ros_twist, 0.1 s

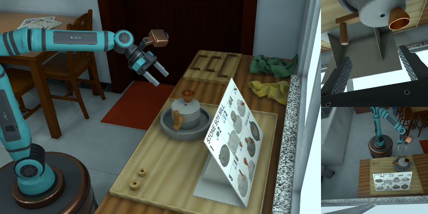R 644 325 1034, 77 -2 -64, 3 100 0, 78. Camera 1247 -832 1759, -39 73 -56, 90 43 -7

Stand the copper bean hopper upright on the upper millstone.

finished: true
